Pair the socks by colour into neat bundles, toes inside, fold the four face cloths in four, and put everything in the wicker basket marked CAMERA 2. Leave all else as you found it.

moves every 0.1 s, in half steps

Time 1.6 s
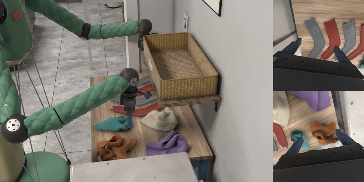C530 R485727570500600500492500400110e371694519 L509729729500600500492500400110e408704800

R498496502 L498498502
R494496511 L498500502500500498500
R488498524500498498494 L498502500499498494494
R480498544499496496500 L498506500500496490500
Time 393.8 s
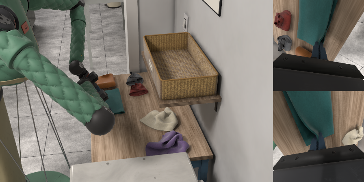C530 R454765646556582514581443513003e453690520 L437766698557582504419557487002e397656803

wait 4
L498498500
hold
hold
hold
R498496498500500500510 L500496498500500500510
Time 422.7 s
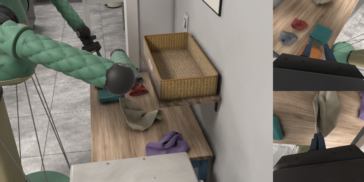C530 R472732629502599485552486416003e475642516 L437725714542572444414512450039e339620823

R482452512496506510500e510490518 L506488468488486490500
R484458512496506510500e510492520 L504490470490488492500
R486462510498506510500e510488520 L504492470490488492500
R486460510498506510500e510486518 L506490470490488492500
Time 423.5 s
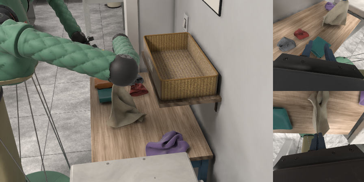C530 R467714635484597481545489411003e478636522 L441722702561556444427511432039e344628822

R486446518496508512500 L510486464486482490500
R488446518496508514500 L510486462486484488500
R492450516496508514500 L508488460486484488500
R494452516498508516500 L508486460486484490500
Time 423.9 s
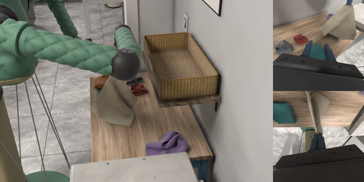C530 R464703639474594479541491409003e480633526 L443720694572545447437509423039e348638820

R494452516498508518500 L508486460486484490500
R496452516498506518500 L508486462488486490500
R496454514498506518500 L508488462488486492500
R496454514498506518500 L508488460488486492500
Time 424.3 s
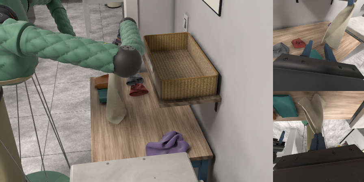C530 R464693643461589479537495407003e481632529 L446717686580535451447505416039e353648817

R496456514498506518500 L506488462490486490500
R496458514500506518500 L506488462490486490500e532554478
R496458514500506518500 L506488460488486492500
R496462512498506518500 L506488462488486492500
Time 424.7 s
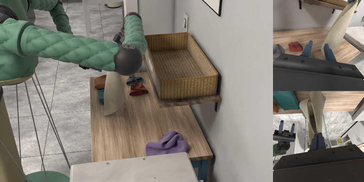C530 R463684647448583480534498406003e482631532 L448715678587525457456500410039e358660813

R496470510498504514500 L504492470492490494500
R496480506500504510500 L502494480494494496500
R498488502500502504500
L498496496
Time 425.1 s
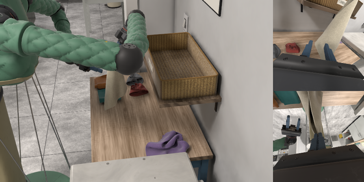C530 R463680648442579480532500405003e482631533 L449714674590521461461497408039e361667809

hold
hold
hold
hold
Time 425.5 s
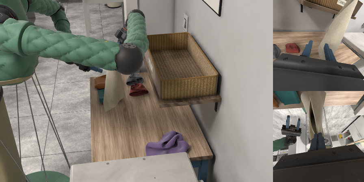C530 R463680648442579480532500405003e482631534 L449714674590521461460497408039e361667809

hold
hold
hold
hold
